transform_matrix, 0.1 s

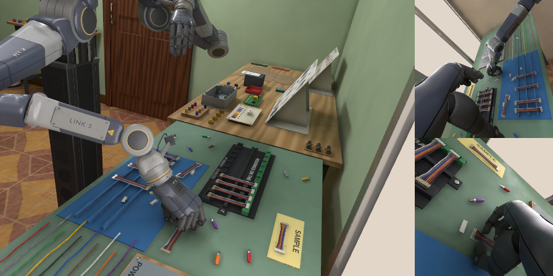R 464 -323 -3, 2 0 -100, 100 -3 2, 7, tips 18 31 107, 19 61 109, 6 45 64, -10 42 57, -22 41 52. L 248 39 319, 10 -24 -97, -37 89 -26, 96, tips 15 12 123, 21 -106 124, 4 -106 125, -13 -107 122, -28 -104 102. Base. Camera 633 -815 490, -24 87 -44, 94 33 12
right matrix: 0.028 0.999 0.020 0.464 1.000 -0.029 0.004 -0.323 0.004 0.019 -1.000 -0.003; gripper: 0.007; thumb: 0.018 0.031 0.107; index: 0.019 0.061 0.109; middle: 0.006 0.045 0.064; ring: -0.010 0.042 0.057; little: -0.022 0.041 0.052
left matrix: -0.923 -0.374 0.097 0.248 -0.386 0.891 -0.238 0.039 0.003 -0.256 -0.967 0.319; gripper: 0.096; thumb: 0.015 0.012 0.123; index: 0.021 -0.106 0.124; middle: 0.004 -0.106 0.125; ring: -0.013 -0.107 0.122; little: -0.028 -0.104 0.102
base: 0.000 0.000 0.000

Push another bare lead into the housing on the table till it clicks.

right matrix: 0.028 0.999 0.017 0.464 1.000 -0.028 0.003 -0.323 0.004 0.017 -1.000 -0.004; gripper: 0.011; thumb: 0.018 0.028 0.107; index: 0.018 0.065 0.108; middle: 0.006 0.045 0.070; ring: -0.010 0.041 0.063; little: -0.021 0.039 0.057
left matrix: -0.923 -0.374 0.096 0.249 -0.386 0.891 -0.238 0.039 0.003 -0.257 -0.966 0.319
base: 0.000 0.000 0.001
